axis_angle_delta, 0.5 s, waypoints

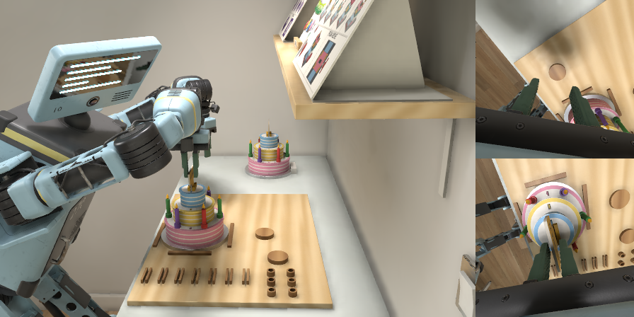R 424 17 218, 1 0 -100, 100 0 1, 16. L 421 278 197, 1 0 -100, 71 -71 0, 50. Base. Camera 628 -1207 676, -5 95 -32, 100 5 -2

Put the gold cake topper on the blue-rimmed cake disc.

right position: 0.0 -1.0 4.0
left rotation: 0.89 -0.45 -0.04 0.2
base: 0.0 0.0 0.0
